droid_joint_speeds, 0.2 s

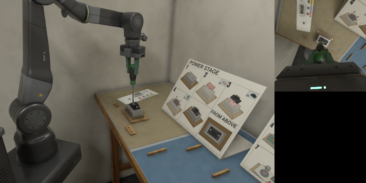R joints 30 20 79 0 80 -14, 418 -280 228, 0 0 -100, -28 -96 0, 31. Torso joints 364. Camera -439 -569 518, 88 27 -40, 30 -95 1

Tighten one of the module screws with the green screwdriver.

[-0.02, 0.02, 0.01, -0.01, -0.02, 1.44, 0.80, 0.000]
